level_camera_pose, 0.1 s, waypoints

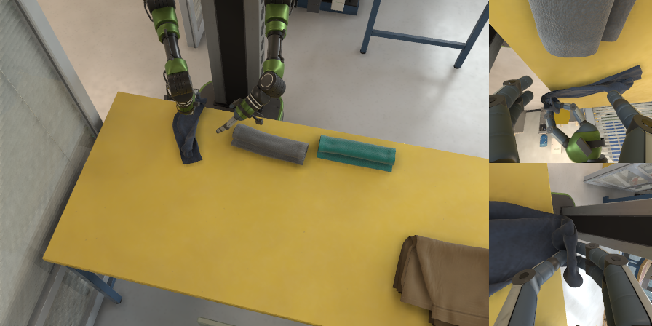R -240 1470 1068, 13 77 63, 15 -64 75, 5, tips 0 -11 146, 12 12 148, -12 11 149. L -111 1452 969, -60 78 18, -43 -13 -89, 106, tips 0 62 145, 12 -61 147, -12 -61 147. Base. Camera 2328, -3 88 47, 100 3 0
R440867517513577563515436575005t500500500i500500500m500500500 L472863492440578518457487411106t500500500i500500500m500500500 B500500500

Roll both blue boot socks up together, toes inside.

R440869517513576564514435575000t500512495i500488496m500489495 L472863492441579518457487411106t500501500
